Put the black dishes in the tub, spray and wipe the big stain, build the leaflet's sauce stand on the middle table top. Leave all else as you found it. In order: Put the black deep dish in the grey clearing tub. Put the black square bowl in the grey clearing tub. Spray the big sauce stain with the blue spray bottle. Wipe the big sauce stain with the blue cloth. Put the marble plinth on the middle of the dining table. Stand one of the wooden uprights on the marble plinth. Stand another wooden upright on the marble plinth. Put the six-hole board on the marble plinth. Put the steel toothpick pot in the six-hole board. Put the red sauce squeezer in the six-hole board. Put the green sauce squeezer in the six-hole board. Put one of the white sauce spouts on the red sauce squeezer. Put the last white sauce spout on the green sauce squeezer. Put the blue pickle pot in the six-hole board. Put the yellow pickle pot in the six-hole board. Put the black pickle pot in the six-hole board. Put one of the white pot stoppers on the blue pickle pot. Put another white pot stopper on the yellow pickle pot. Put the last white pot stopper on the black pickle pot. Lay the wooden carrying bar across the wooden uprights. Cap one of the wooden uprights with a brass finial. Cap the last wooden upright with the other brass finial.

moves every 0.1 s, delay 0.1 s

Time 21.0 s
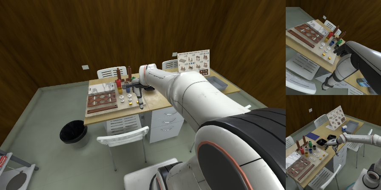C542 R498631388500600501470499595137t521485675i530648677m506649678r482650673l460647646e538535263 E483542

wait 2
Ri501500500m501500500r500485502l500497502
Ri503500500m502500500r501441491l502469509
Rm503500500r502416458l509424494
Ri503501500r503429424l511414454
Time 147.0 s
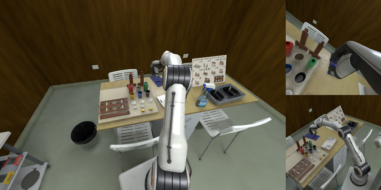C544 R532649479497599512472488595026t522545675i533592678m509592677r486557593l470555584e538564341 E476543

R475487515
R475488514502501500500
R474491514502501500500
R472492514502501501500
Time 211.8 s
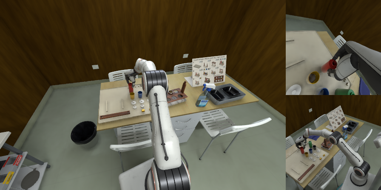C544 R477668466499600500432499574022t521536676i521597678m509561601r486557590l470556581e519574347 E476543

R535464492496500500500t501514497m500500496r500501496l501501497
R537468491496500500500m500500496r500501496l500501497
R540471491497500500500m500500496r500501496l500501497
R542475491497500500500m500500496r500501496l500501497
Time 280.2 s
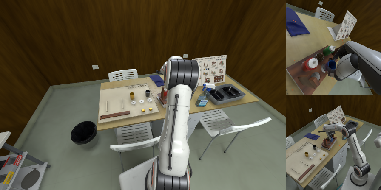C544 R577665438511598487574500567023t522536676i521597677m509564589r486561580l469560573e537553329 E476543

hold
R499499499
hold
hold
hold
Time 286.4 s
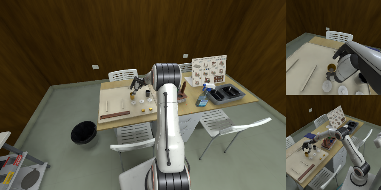C544 R481674448452587489478501598044t521521677i521611678m509562605r486557594l469555584e527561339 E476543

hold
hold
hold
hold
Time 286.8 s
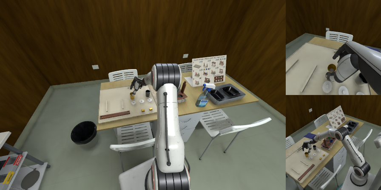C544 R480674448451587489479500598044t521521677i521611678m509562605r486557594l469555584e527562339 E476543

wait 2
R501509499t500507500i500496501
R502518498
R502520498t500507499i500496500
R502513499t500506500i500494500
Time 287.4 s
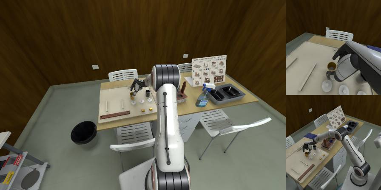C544 R481679448451587489479500598037t521527677i522608678m509562605r486557594l469555584e527563340 E476543

R501507499i500494500
Rt500504500
Rt500505500i500494500
Rt500505500i500494500
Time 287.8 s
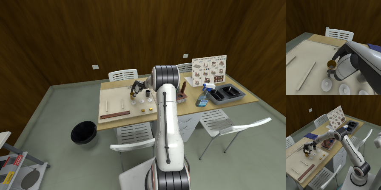C544 R481682448451587489479500598028t521533677i522602678m509562605r486557594l469555584e528565342 E476543

Rt500504500i500494500
Rt500503499i500496499
Rt501510497i501489497m500500497r500500497l501501498
Rt502517496i502483496m500499495r500500496l501501496
Rt502519495i502482495r500500496
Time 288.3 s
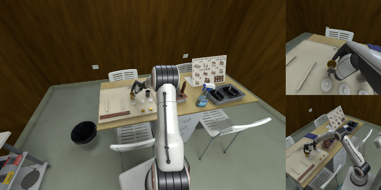C544 R481682448451587489479500598024t521535676i522598678m509562604r486557592l470556583e528565342 E476543

R500496499i502482496m500500495r500500496l501501496
R501485499t501519496m500500495r500500496l501501497
R503473496r500500496l501501497
R514470486500502501500i502481495m500500496r500501496l500501497
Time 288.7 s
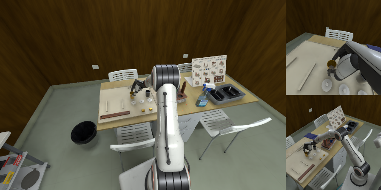C544 R481678448451586490479500598022t521536676i522598678m509561597r486557587l470557578e528564341 E476543

R526474475500504501500t502518496m500500496r500501496l500501497
R535480468500505502500
R537485464500505502500m500501496r499501496l500501497
R539488462499505502500
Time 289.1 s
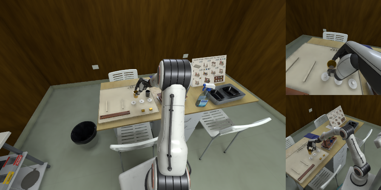C544 R493668437449586494486498599022t521536676i521597678m509561593r486558583l470558575e532553330 E476543

R539488462499505502500
R539488462499505502500m500502498r500502499l500500499
R539488462499505502500
R540488463499505502500
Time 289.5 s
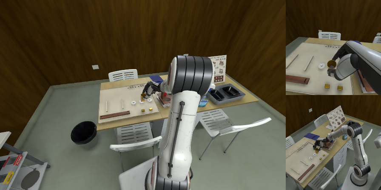C544 R510662421446584499495498600023t521536676i521597678m509564589r486559580l469559573e537544315 E476543

R541488465499505502500t501518496r499502499
R544489472499506503500
R547492480499507503500
R550495492499507503500
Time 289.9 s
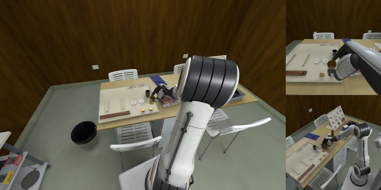C544 R529657409443582505505497600024t521536676i521597678m509564589r485561580l469559572e540539302 E476543

R550497502499508503500
R550499510499508503500
R548500515499508502500
R543503522499508502500
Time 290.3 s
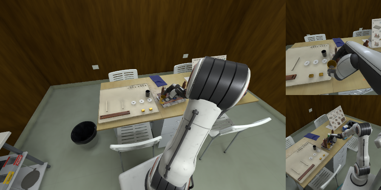C544 R550656411440579512518498598024t521536676i521597678m509564589r485561580l469559572e546540303 E476543

R538506529500508502500
R527510537500508502500
R515514539500507501500
R505518526
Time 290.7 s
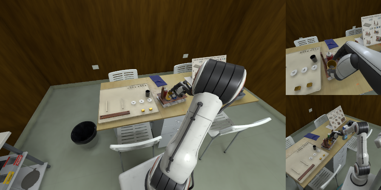C544 R564659425438576518528501596024t521536676i521597678m509564589r485561580l469559572e555546312 E476543

R501519510
R500511502
R499503500
hold
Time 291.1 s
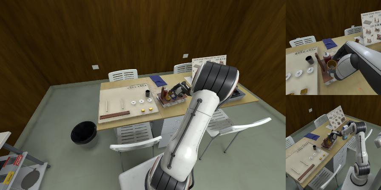C544 R565665430438576519530501595024t521536676i521597678m509564589r485561580l469559572e558551319 E476543

Rt500513497i502487497
R500499499t500508498i502492498
Ri502491498
R500500499t501512498i502488498
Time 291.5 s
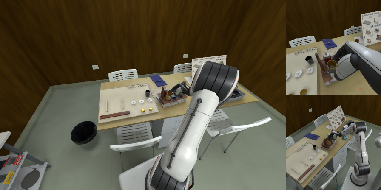C544 R565666430439577519530500595024t520535676i522598678m509564589r485561580l469559572e558551319 E476543

R500503498501501501500t502514497i502486497
R501506497t502516497i502484497
R502506497500500501500t502518496i502482496
R502504498i502481495
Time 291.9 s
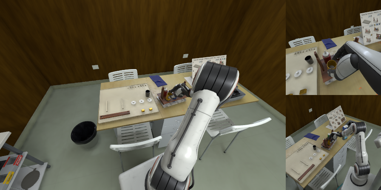C544 R566668429438576520531500595024t520536676i522597678m509564589r485561580l469559572e558552320 E476543

R502503499500500499500t502519496
R501503499499500498500
R497503500498500494500
R493504501497500490500t502516496i502485496
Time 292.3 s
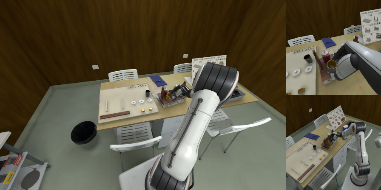C544 R567670429440577519531500595024t520536676i522597678m509564589r485561580l469559572e559553320 E476543

R491506501497500490500t502514497i502487497
R492509501498500491500t502512497i501489497
R495512501t502514497i502486497
R498513500499500498500t502516496i502484496
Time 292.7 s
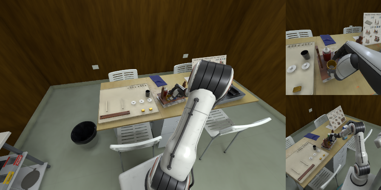C544 R564674430450585516531500595024t521536676i522597678m509564589r485561580l469559572e555551320 E476543

R500512499t502518496i502482496
R500508499t502519496
R500504499
hold
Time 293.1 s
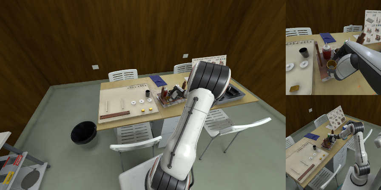C544 R564678430451586516531500595024t521536676i521597678m509564589r485561580l469559572e556553323 E476543

hold
R499501499t500509498i501491498
Rt499500500i500499500
Rt500499500i500501500
Rt500498500i500502500
Rt500498500i500502500
R499498498t500497500i500503500
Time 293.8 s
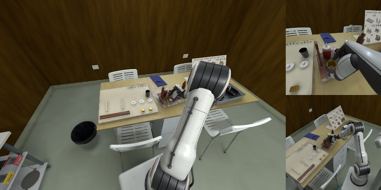C544 R564678430451586516531500595026t521534676i521599678m509564589r485561580l469559572e556553323 E476543

R499487498t500491500i500510500m500498506r500497504l501498504
R498473499501499500500t500488500i500513500m500497510r501496505
R496460498502496497500t500491500i500509500m500498512r500497509l501498508
R492454497502493494500m500500509r500499507l501499506
